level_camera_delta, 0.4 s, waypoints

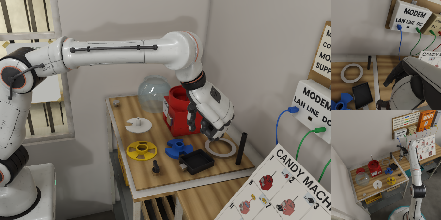R 139 491 723, -16 94 29, 94 23 -23, 25, tips 21 34 176, 22 99 178, 9 62 105, -14 57 94, -30 55 84. Base. Camera 701, 3 51 86, 100 -5 0

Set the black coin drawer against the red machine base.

R490556502502451487499t500499500i500499500m500500500r500500500l500500500 B500500500
